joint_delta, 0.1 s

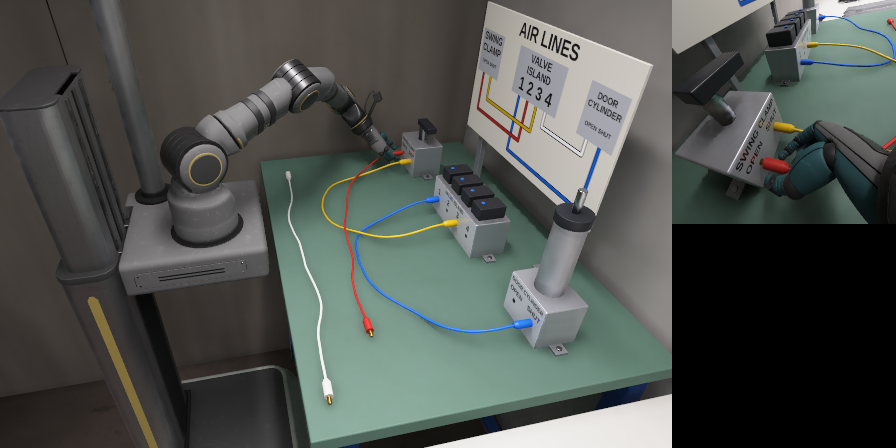R joints -24 65 35 65 96 -68 19, 581 313 43, 75 28 -60, 0 -91 -42, 14, tips 13 21 104, 13 58 105, 5 36 61. Torso joints 576. Base. Camera 154 -848 655, 17 80 -58, 98 -21 0

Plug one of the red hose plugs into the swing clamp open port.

R480493480531472492578499t500500500i500499500m500500502
